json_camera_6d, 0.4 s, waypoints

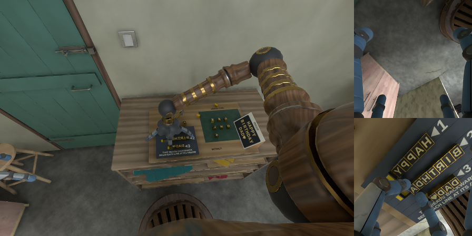R -43 120 880, 0 57 82, 10 82 -57, 22, tips 0 -20 180, 131 0 168, 0 21 179, -135 0 167. L -624 238 501, 0 57 82, 96 -23 16, 195, tips 0 110 179, 110 0 179, 0 -110 179, -110 0 179. Base. Head -16 55. Camera 848, 0 -57 -82
{"right": {"position": [-0.043, 0.120, 0.880], "rotation": [0.995, -0.082, 0.057, 0.100, 0.817, -0.568], "gripper": 0.022, "thumb": [0.000, -0.020, 0.180], "index": [0.131, 0.000, 0.168], "middle": [0.000, 0.021, 0.179], "ring": [-0.135, 0.000, 0.167]}, "left": {"position": [-0.624, 0.238, 0.501], "rotation": [-0.279, -0.787, 0.550, 0.960, -0.229, 0.160], "gripper": 0.195, "thumb": [0.000, 0.110, 0.179], "index": [0.110, 0.000, 0.179], "middle": [0.000, -0.110, 0.179], "ring": [-0.110, 0.000, 0.179]}, "base": [0.000, 0.000, 0.000], "head": [-0.282, 0.960]}

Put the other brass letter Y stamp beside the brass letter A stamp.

{"right": {"position": [-0.031, 0.095, 0.873], "rotation": [0.995, 0.083, -0.060, -0.102, 0.817, -0.568], "gripper": 0.028, "thumb": [0.000, -0.023, 0.179], "index": [0.143, 0.000, 0.160], "middle": [0.000, 0.023, 0.179], "ring": [-0.141, 0.000, 0.162]}, "left": {"position": [-0.624, 0.238, 0.501], "rotation": [-0.279, -0.788, 0.549, 0.960, -0.228, 0.160], "gripper": 0.195, "thumb": [0.000, 0.110, 0.179], "index": [0.110, 0.000, 0.179], "middle": [0.000, -0.110, 0.179], "ring": [-0.110, 0.000, 0.179]}, "base": [0.000, 0.000, 0.000], "head": [-0.280, 0.959]}
